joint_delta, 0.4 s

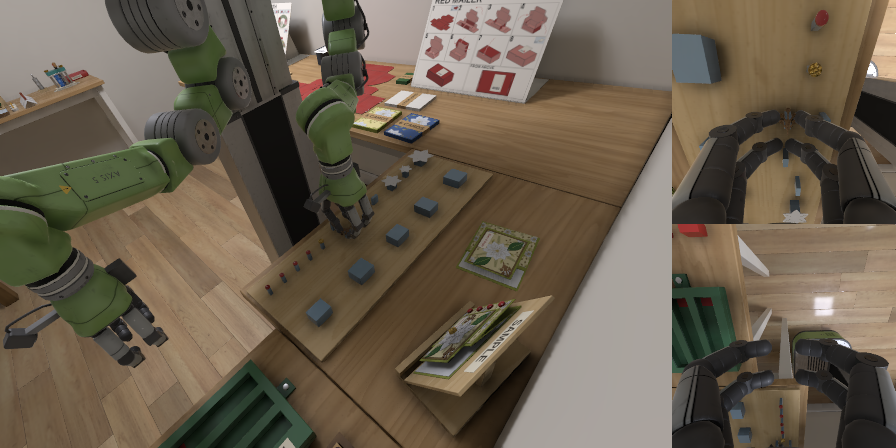R joints 56 -26 95 43 120 149 -117, 299 -515 910, 0 4 -100, -100 -1 0, 22, tips 18 -19 131, 18 19 130, -18 19 131, -18 -19 130. L joints -51 -22 80 46 49 -134 101, 335 -106 835, -1 3 -100, -100 -2 1, 14, tips 18 18 147, 18 -12 145, -18 -9 145, -18 9 145. Torso joints 675. Base. Camera 731 -429 1312, -60 43 -67, 70 69 -18

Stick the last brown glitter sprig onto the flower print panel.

R500500500500500500500499t500499500i500500500m500500499r500500500 L501504503493497500517486t500495498i500501500m500499500r500500500 B500500500
